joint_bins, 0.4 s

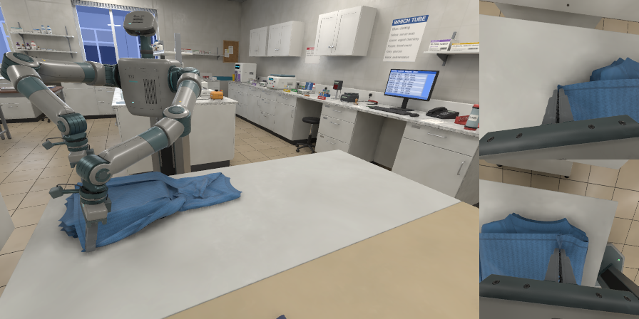R joints 98 8 -122 89 -81 59 -49, 603 7 76, 0 1 -100, -82 -58 0, 3. L joints 73 18 -82 41 -95 69 -19, 819 188 16, 12 -19 -97, -65 -76 7, 3. Torso joints 749. Base. Camera 1290 721 555, -91 -15 -38, -18 98 4

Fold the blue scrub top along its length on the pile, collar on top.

129 127 129 126 130 130 126 0 128 128 128 128 128 128 128 9 128 128 128 128
